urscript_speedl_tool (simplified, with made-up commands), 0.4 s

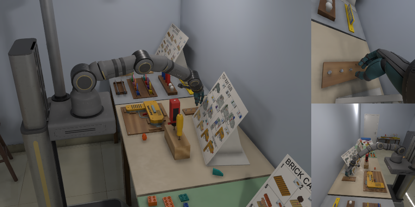R 228 842 1617, 0 100 0, 55 0 84, 18, tips 13 24 105, 20 54 105, 5 54 106. Base. Camera 901, 0 46 89, 100 1 0

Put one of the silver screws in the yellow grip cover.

speedl(in_tool([0.015, -0.001, 0.039, 0.00, 0.00, 0.00]), a=5)
rq_move(200)
set_thumb([0.000, 0.000, 0.000])
set_index([0.000, 0.000, 0.000])
set_middle([0.000, 0.000, 0.000])
set_base([0.000, 0.000, 0.000])
